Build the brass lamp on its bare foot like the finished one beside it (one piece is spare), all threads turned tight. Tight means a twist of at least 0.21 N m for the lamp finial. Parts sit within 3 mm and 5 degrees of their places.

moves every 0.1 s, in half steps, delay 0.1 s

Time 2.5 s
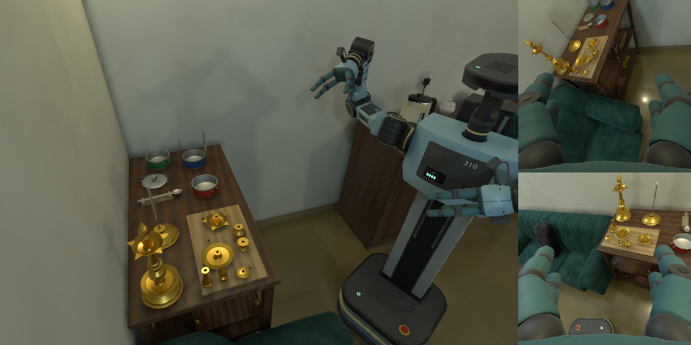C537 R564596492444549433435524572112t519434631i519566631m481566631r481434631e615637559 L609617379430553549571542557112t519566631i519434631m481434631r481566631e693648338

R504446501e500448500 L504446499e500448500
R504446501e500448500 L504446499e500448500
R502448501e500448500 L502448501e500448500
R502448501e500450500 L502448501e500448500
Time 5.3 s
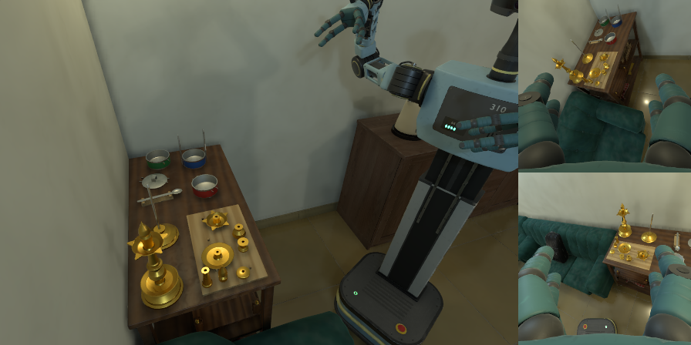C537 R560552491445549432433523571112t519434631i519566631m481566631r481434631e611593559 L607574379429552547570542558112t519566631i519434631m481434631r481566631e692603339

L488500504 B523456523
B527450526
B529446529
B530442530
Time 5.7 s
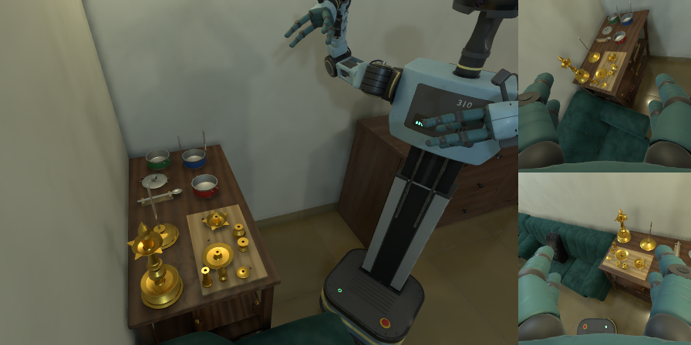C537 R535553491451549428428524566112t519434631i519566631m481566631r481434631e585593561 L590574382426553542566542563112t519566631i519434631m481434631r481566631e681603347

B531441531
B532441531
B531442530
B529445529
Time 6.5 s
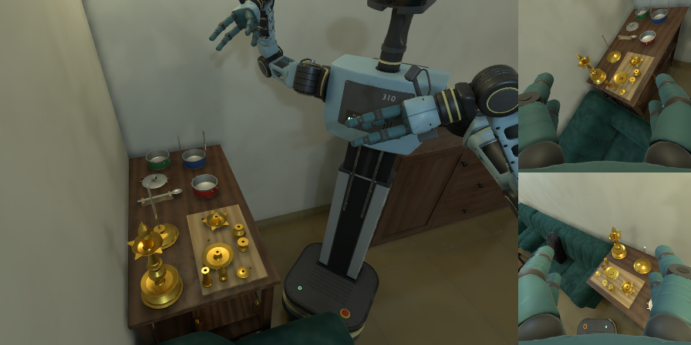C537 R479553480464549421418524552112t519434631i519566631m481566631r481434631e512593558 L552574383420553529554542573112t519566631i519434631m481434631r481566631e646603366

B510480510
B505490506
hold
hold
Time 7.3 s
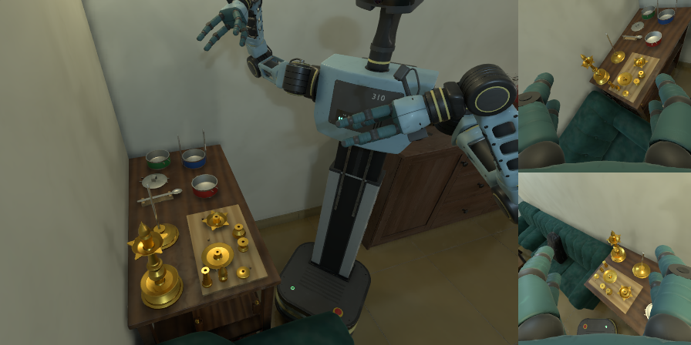C537 R474553478466549420417524550112t519434631i519566631m481566631r481434631e505593557 L549574383419552527552542574112t519566631i519434631m481434631r481566631e642603367

R505490487496500486500t500512500i500488500m500488500r500512500
R511478470492498474500t500511500i500489500m500489500r500511500
R511470455488498462500t500511499i500489499m500489499r500511499
R510464442484498450500t500511500i500489500m500489500r500511500
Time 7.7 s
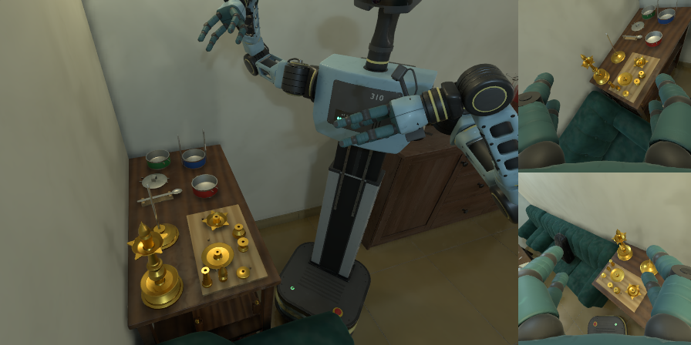C537 R474551475472550418420534549092t519446631i519555632m481555632r481445632e502590556 L549574383419553527552542574112t519566631i519434631m481434631r481566631e642603368

R508462433482498443500t500511500i500489500m500489500r500511500
R507462431481498438500t500512500i500488500m500488500r500512500
R509462431481498438500t500512500i500489500m500489500r500511500
R508466433482500437500t500512500i500489500m500489500r500511500
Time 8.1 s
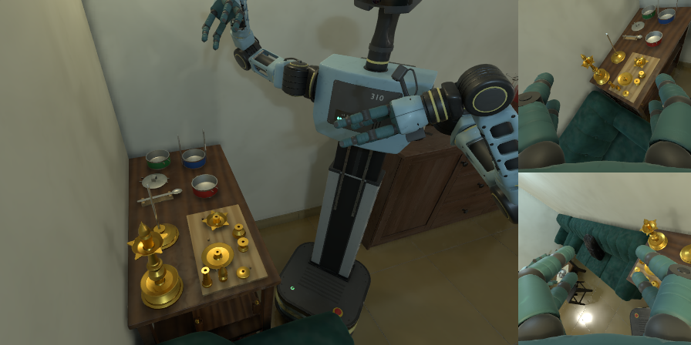C537 R475543461493548412441569542061t519462631i519540631m481540631r481460631e491581549 L548574383419553527552542574112t519566631i519434631m481434631r481566631e642603368

R508468433482500437500t500505500i500489500m500489500r500511500
R507470432482500437500t500505500i500495500m500495500r500505500
R504474434484500437500i500495500m500495500r500505500
R501478435484500437500t500508499i500490498m500490498r500510498
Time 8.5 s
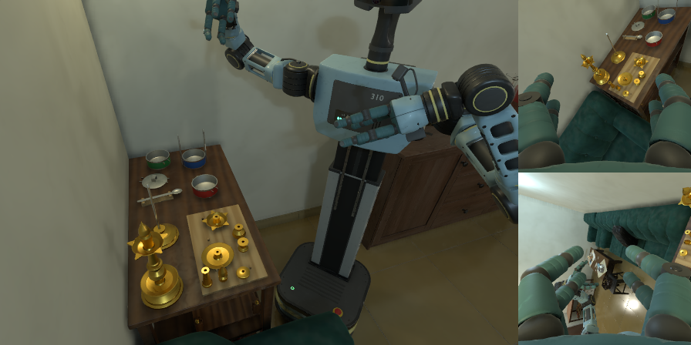C537 R476538450508539408469588535046t519469631i519532631m481532631r481468631e486580543 L549574383419553527552542574112t519566631i519434631m481434631r481566631e642603368

R501480437486502436500t500501500i500498500m500498500r500502500
R500484439486502436500
R500486441488502437500
R497490442491502435500
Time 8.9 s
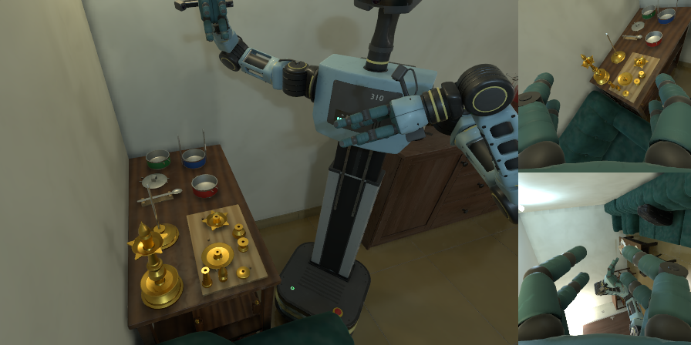C537 R476535436522523405512596526041t519471631i519529631m481529631r481471631e480579537 L548574383419553527552542574112t519566631i519434631m481434631r481566631e642603368

R494494443491502435500
R493498442493502436500
R491500446494502437500
R489502447495502435500
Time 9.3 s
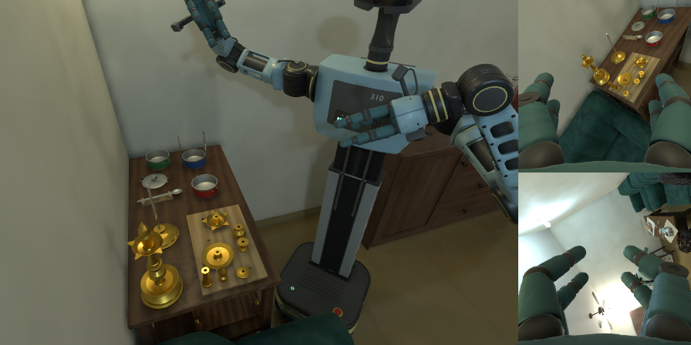C537 R475534427527511404545586522042t519471631i519529631m481529631r481471631e478580534 L548574383419553527552542574112t519566631i519434631m481434631r481566631e642603368

R485504450497502435500
R483508452500502434500
R482512454500502434500
R482516455500504434500
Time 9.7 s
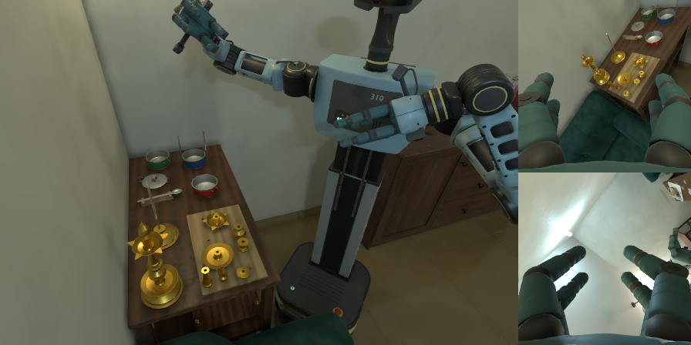C537 R471535418528498404576561521042t519471631i519529631m481529631r481471631e475581530 L548574383419553527552542574112t519566631i519434631m481434631r481566631e642603368

R483520458501504437500
R482526460501504435500
R482530462501504435500
R482534462500504434500
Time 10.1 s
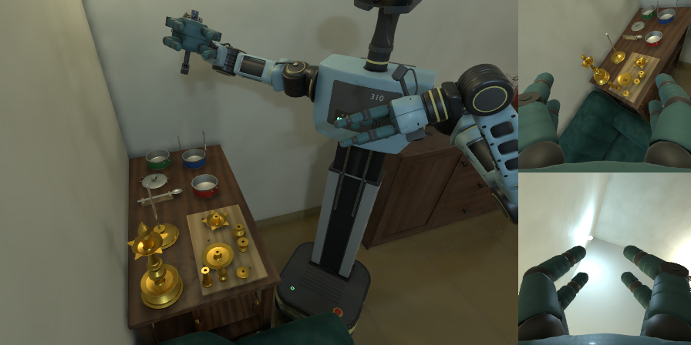C537 R467539410523487403595525519042t519471631i519529631m481529631r481471631e474582528 L549574383419553527552542574112t519566631i519434631m481434631r481566631e642603368

R481538464499504436500
R480542466501506437500
R482546466501506435500
R483550469501506435500
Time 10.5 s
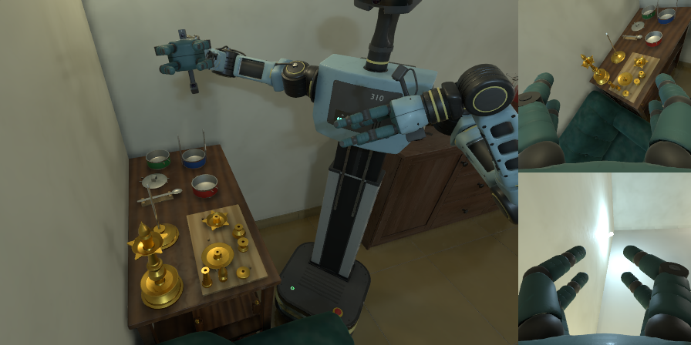C537 R463546403513480403598485516042t519471631i519529631m481529631r481471631e473584526 L548574383419553527552542574112t519566631i519434631m481434631r481566631e642603368

R481554468501506435500
R479558469501508437500
R481562470501508437500
R480568472503508436500
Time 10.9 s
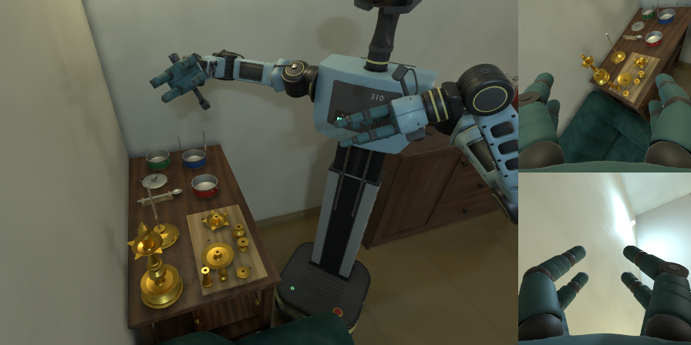C537 R458555396500477403584447513042t519471631i519529631m481529631r481471631e472586524 L549574383419553527552542574112t519566631i519434631m481434631r481566631e642603368

R477574475503508436500e495552477
R476576479503510436500e497566473
R476580479503512436500e500574470
R477582481503512436500
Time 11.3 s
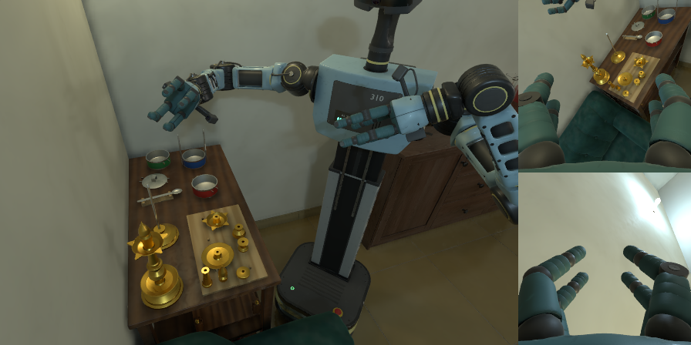C537 R453569391487482403557418508042t519471631i519529631m481529631r481471631e471594520 L549574383419553527552542574112t519566631i519434631m481434631r481566631e642603367

R481584483501514435500
R486588487501516437500
R491590490503518437500
R496592494503520437500
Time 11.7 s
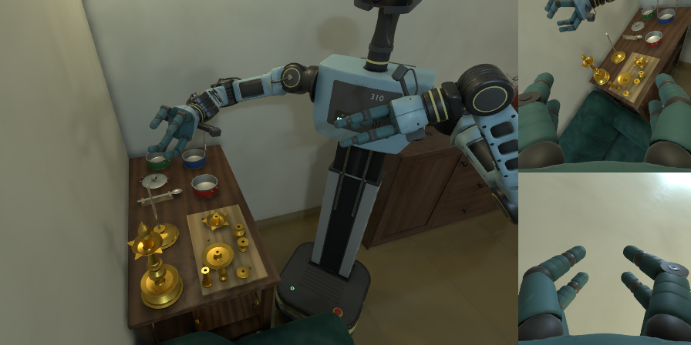C537 R449587388471492405515401503042t519471631i519529631m481529631r481471631e473612514 L549574383419553527552542574112t519566631i519434631m481434631r481566631e643603368

R499594497503520437500
R502596501502522439500
R504598506504524440500
R507602509504526440500e546570476
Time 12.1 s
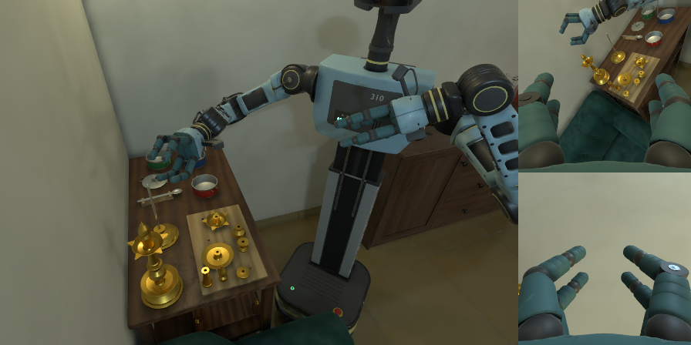C537 R448603388460505409482402502042t519471631i519529631m481529631r481471631e478623511 L549574383419553527552542574112t519566631i519434631m481434631r481566631e643603368

R511602510504528440500e548564477
R514606513503528442500
R517608517505530443500
R520610522505530443500
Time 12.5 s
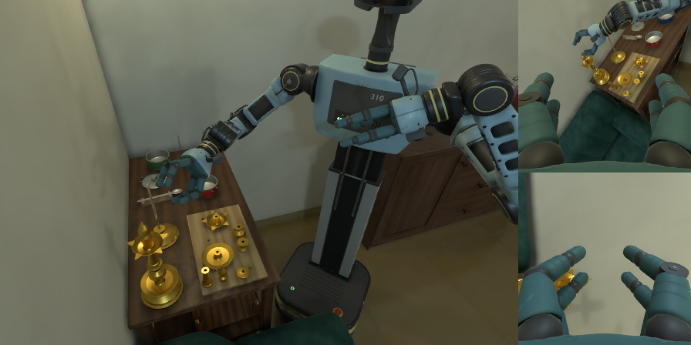C537 R450625390450527418444418508042t519471631i519529631m481529631r481471631e490638506 L549574383419553527552542574112t519566631i519434631m481434631r481566631e642603368

R522612522507532443500
R523614525507532443500
R524614528508532446500e554536485
R527614531508532446500e551530488
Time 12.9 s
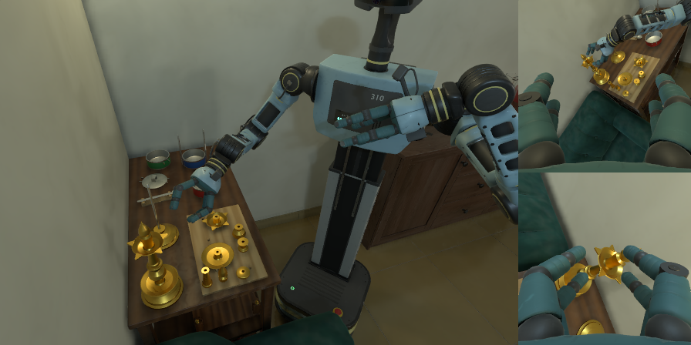C537 R453643394448545428423438517042t519471631i519529631m481529631r481471631e498644503 L549574383419553527552542574112t519566631i519434631m481434631r481566631e642603368

R529614533508532448500e550526490
R531614534510534448500e553524489
R530616536509534450500e551522488
R532616536509534450500e546518489
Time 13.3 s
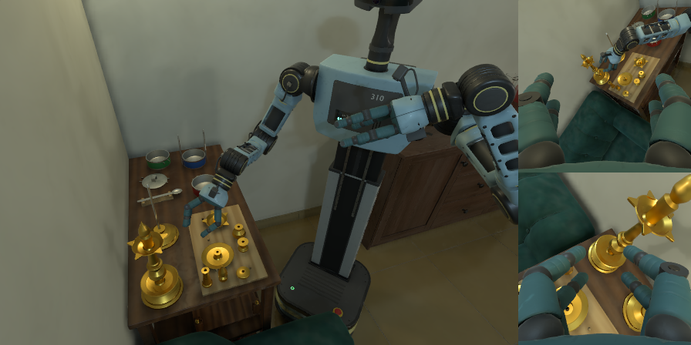C537 R458665400453565441412465532042t519471631i519529631m481529631r481471631e508650502 L549574383419553527552542574112t519566631i519434631m481434631r481566631e642603368

R531618538509532450500
R530612536510530453500
R527602533509528456500
R521576526507522467500
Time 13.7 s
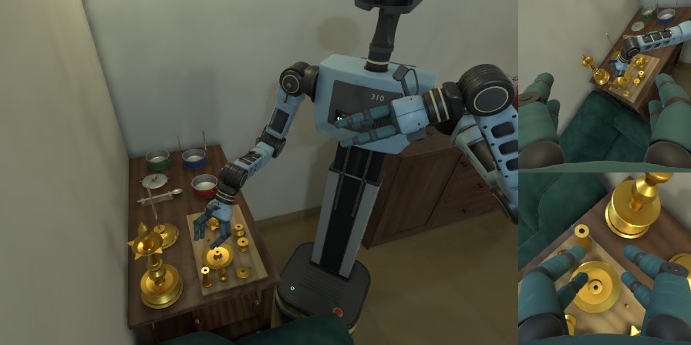C537 R464689407466582454414492550042t519471631i519529631m481529631r481471631e518653500 L549574383419553527552542574112t519566631i519434631m481434631r481566631e642603368

R514550520503514478500
R509524511
R504510506501502496500
hold
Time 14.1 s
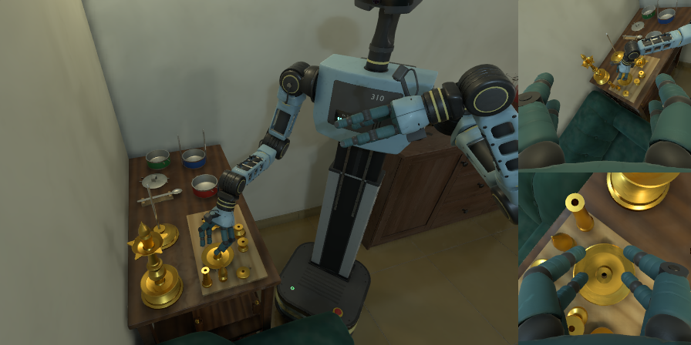C537 R466696409472586457417500555042t519471631i519529631m481529631r481471631e520654499 L549574383419553527552542574112t519566631i519434631m481434631r481566631e642603368

hold
hold
hold
R501498503
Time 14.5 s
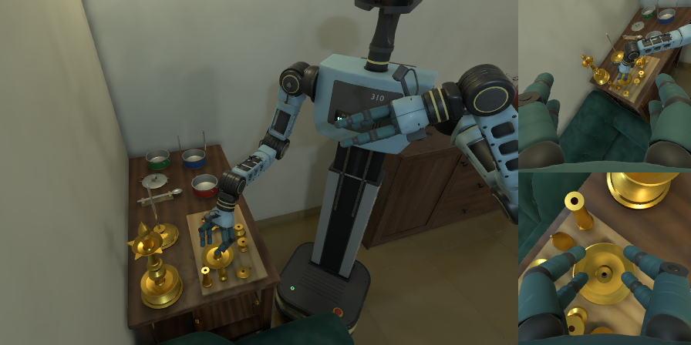C537 R466696409472586458417500555042t519471631i519529631m481529631r481471631e520654499 L549574383419553527552542574112t519566631i519434631m481434631r481566631e642603368

R501496503
hold
hold
hold
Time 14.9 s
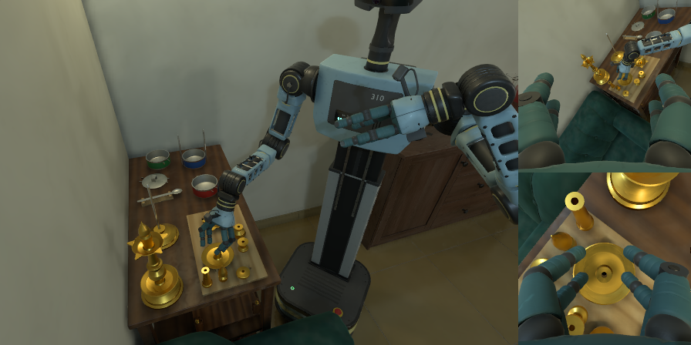C537 R466695409472586458417500555042t519471631i519529631m481529631r481471631e520654499 L549574383419553527552542574112t519566631i519434631m481434631r481566631e642603368

R502510501
R502522501
R502538501
R502546501
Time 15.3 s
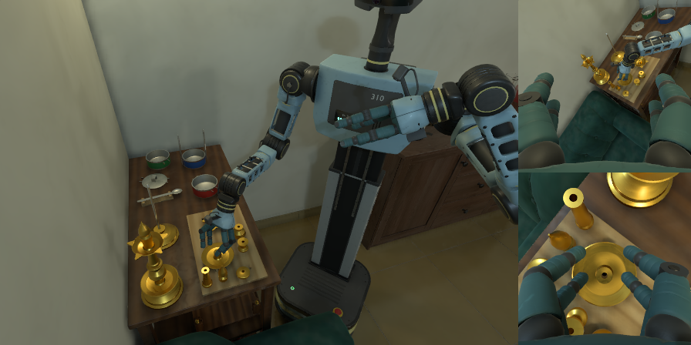C537 R467698409472586458417500555042t519471631i519529631m481529631r481471631e520654499 L549574383419553527552542574112t519566631i519434631m481434631r481566631e642603368

R501544503
R501532503
R501516503
hold
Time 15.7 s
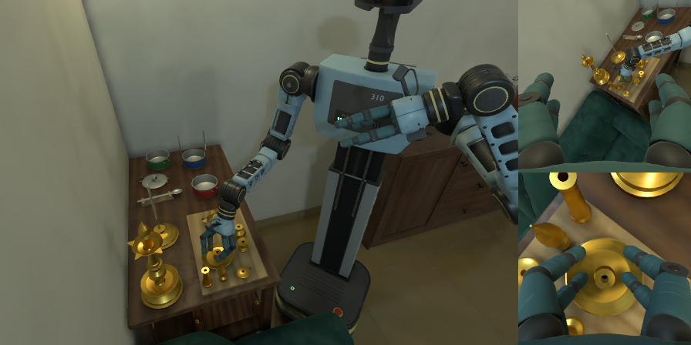C537 R467705409472586458417500555042t519471631i519529631m481529631r481471631e521654499 L549574383419553527552542574112t519566631i519434631m481434631r481566631e642603368

hold
hold
Rm500490501r500510501
Rm500490500r500510500
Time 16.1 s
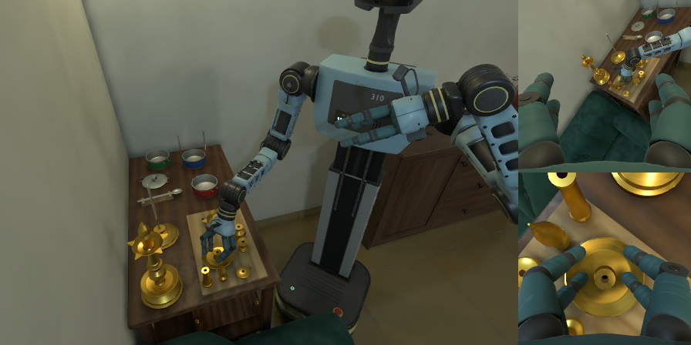C537 R467706409472586458417500555042t519471631i519529631m481529631r481471631e521654499 L549574383419553527552542574112t519566631i519434631m481434631r481566631e642603368

Rm500489500r500511500
Rm500488499r500512499
Rm500488498r500512498
Rm500487497r500513497
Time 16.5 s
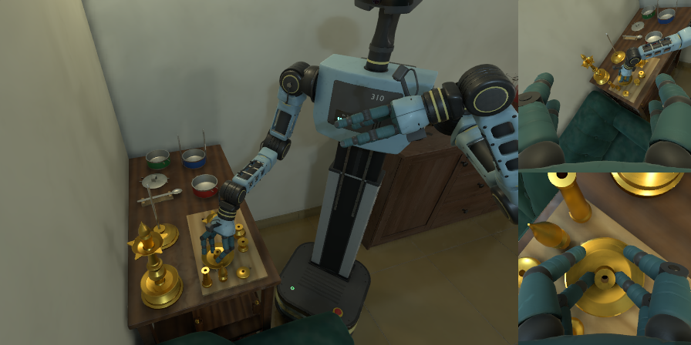C537 R467706409472586458417500555042t519471631i519529631m481519632r481481632e521654499 L549574383419553527552542574112t519566631i519434631m481434631r481566631e642603368

hold
hold
hold
R499492502
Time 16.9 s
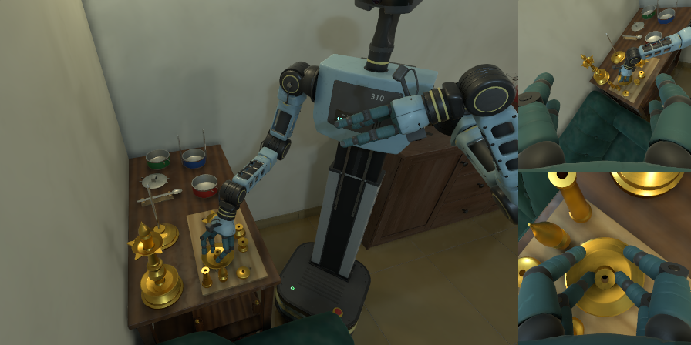C537 R467706409472586458417500555042t519471631i519529631m481519633r481482633e521654499 L549574383419553527552542574112t519566631i519434631m481434631r481566631e642603368

R499480502
R499456502
R497436503e486496504
R491422507e480496504
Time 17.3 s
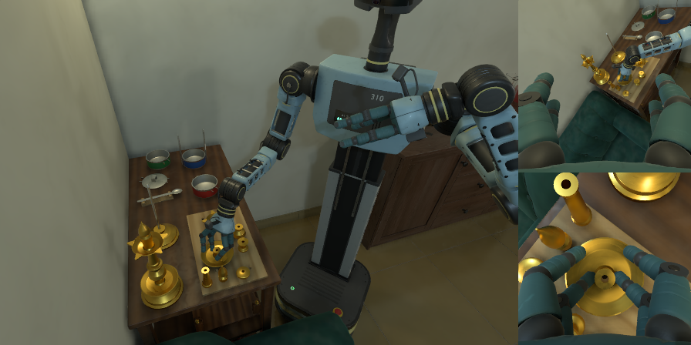C537 R466701409472586458417500555042t519471631i519529631m481519633r481482633e521654499 L548574382419553527552542574112t519566631i519434631m481434631r481566631e642603368

R486424510e477494500
R487440508e482496498
R489458507
R494478504
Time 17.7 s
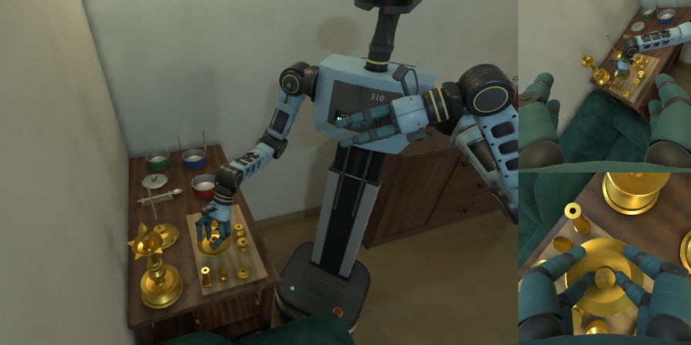C537 R464689411472586458417500555042t519471631i519529631m481519633r481482633e518653500 L549574383419553527552542574112t519566631i519434631m481434631r481566631e643603368

hold
hold
hold
hold
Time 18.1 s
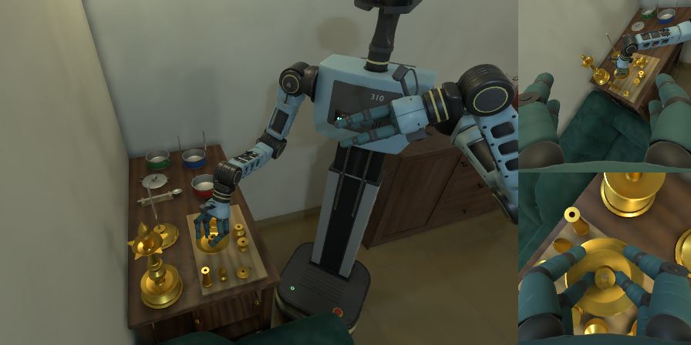C537 R463688411472586458417500555042t519471631i519529631m481519633r481482633e517653500 L549574383419553527552542574112t519566631i519434631m481434631r481566631e642603368

hold
hold
hold
R497488508500502500500
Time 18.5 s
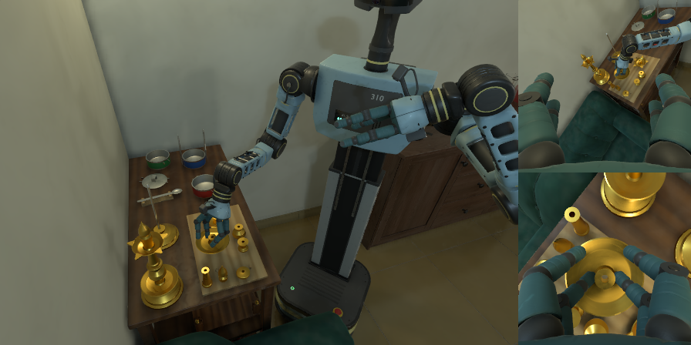C537 R463688411472586458417500555042t519471631i519529631m481519633r481482633e517653500 L549574383419553527552542574112t519566631i519434631m481434631r481566631e642603368

R489476513500504500500
R474454527500506500500
R459436539500508500500
R447418549500512500500
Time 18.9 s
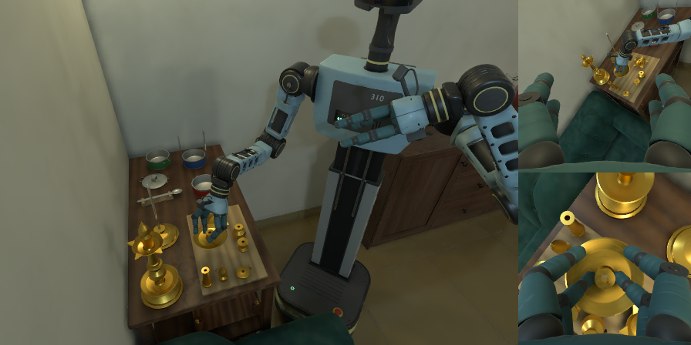C537 R459681415470586459419500558042t519471631i519529631m481519633r481481633e515652501 L549574383419553527552542574112t519566631i519434631m481434631r481566631e643603368

R440408556500514500500
R439402559500514500500
R439400559503514499500e449480499
R437400559503514499500e444476497
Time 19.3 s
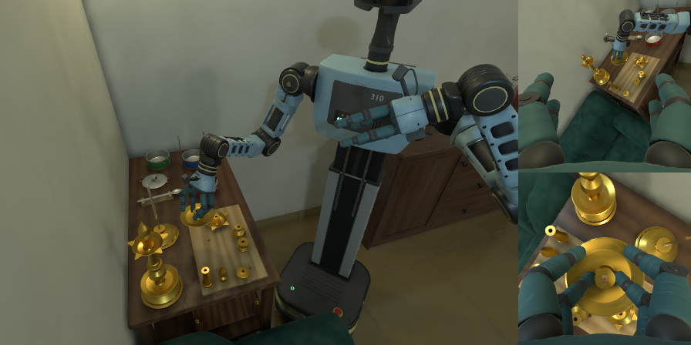C537 R450667423468586461423500564042t519471631i519529631m481519633r481482633e510651501 L549574383419553527552542574112t519566631i519434631m481434631r481566631e643603368

R435402560502514501500
R434406562500514500500
R433412566500514500500
R431426565502514501500
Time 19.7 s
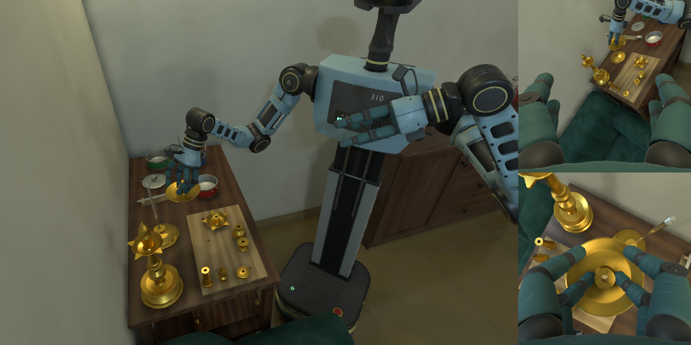C537 R436648436465586464429501571042t519471631i519529631m481519633r481482633e499645501 L548574383419553527552542574112t519566631i519434631m481434631r481566631e643603368

R433442564502512501500
R449462550502510501500
R464478536
R483492519
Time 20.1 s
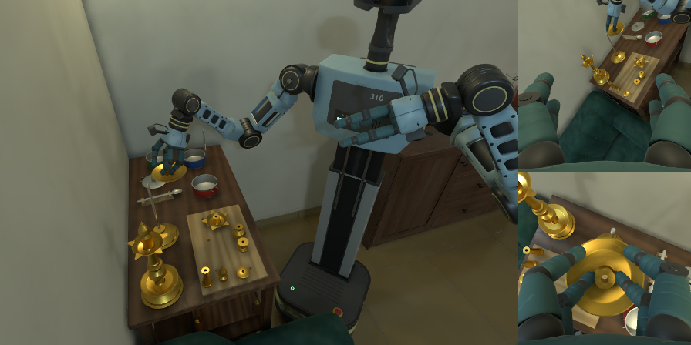C537 R425641445463587467434500575042t519471631i519529631m481519633r481482633e493641501 L548574383419553527552542574112t519566631i519434631m481434631r481566631e643603368

R495496509500502500500
hold
hold
hold
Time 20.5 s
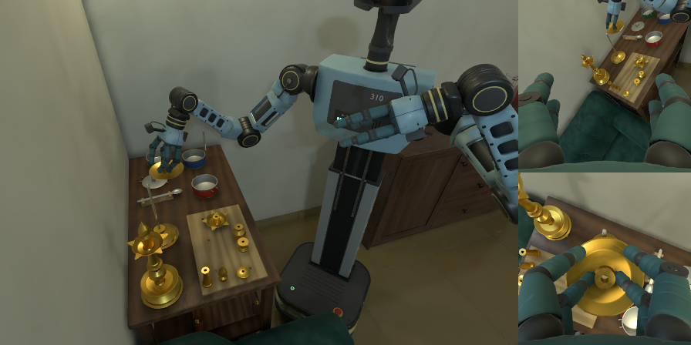C537 R424641446463587467435500576042t519471631i519529631m481519633r481482633e492641501 L548574383419553527552542574112t519566631i519434631m481434631r481566631e643603368

hold
R506494502
hold
hold
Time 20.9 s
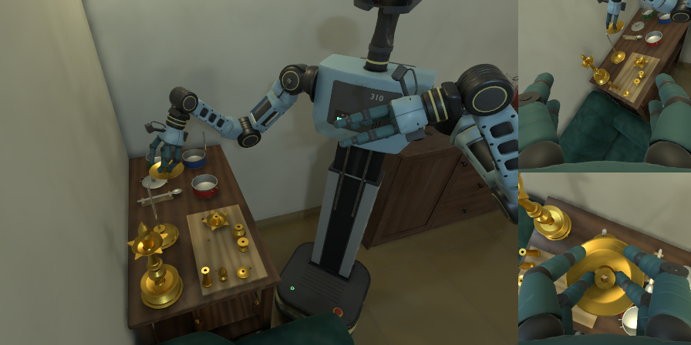C537 R424641446463587467435500576042t519471631i519529631m481519633r481482633e492641501 L548574383419553527552542574112t519566631i519434631m481434631r481566631e643603368

hold
R494496492
R483498481
R468498470501500503500
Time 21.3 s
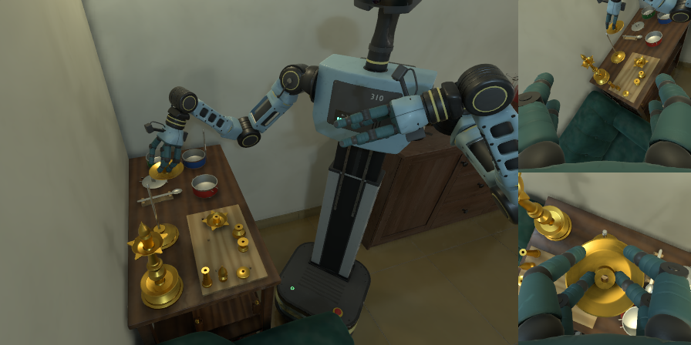C537 R424641445463587467435500576042t519471631i519529631m481519633r481482633e492640501 L548574383419553527552542574112t519566631i519434631m481434631r481566631e643603368

R457498460
R449496453501500503500
R450498455
R465504467
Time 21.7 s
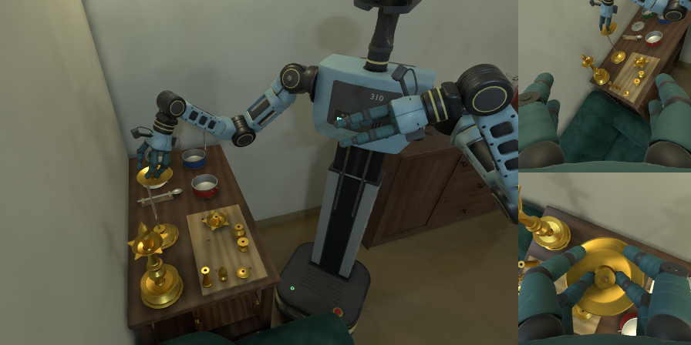C537 R414641437462587468434499575042t519471631i519529631m481519633r481482633e486635494 L548574383419553527552542574112t519566631i519434631m481434631r481566631e643603368

R481512483
R494514494
R501516498
R504516499
